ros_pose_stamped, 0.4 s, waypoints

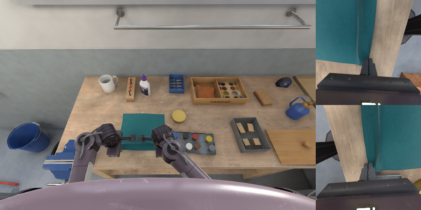R 337 -14 13, 2 0 -100, 100 0 2, 2. L 338 193 13, 2 0 -100, -100 0 -2, 1. Base. Head 0 56. Camera 121 0 739, 56 0 -83, 0 -100 0
right_pose: {position: {x: 0.3367, y: -0.0143, z: 0.0132}, orientation: {x: 0.708, y: 0.706, z: 0.010, w: 0.007}}
right_gripper: {position: 0.0019}
left_pose: {position: {x: 0.3382, y: 0.1935, z: 0.0132}, orientation: {x: -0.709, y: 0.706, z: -0.008, w: 0.006}}
left_gripper: {position: 0.0011}
base: {forward: 0.0000, left: 0.0000, turn_left: 0.000}
head: {pan: -0.001, tilt: 0.978}

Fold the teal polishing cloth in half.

right_pose: {position: {x: 0.3393, y: -0.0148, z: 0.0216}, orientation: {x: 0.708, y: 0.706, z: 0.006, w: 0.010}}
right_gripper: {position: 0.0000}
left_pose: {position: {x: 0.3389, y: 0.1943, z: 0.0217}, orientation: {x: -0.708, y: 0.706, z: -0.005, w: 0.008}}
left_gripper: {position: 0.0000}
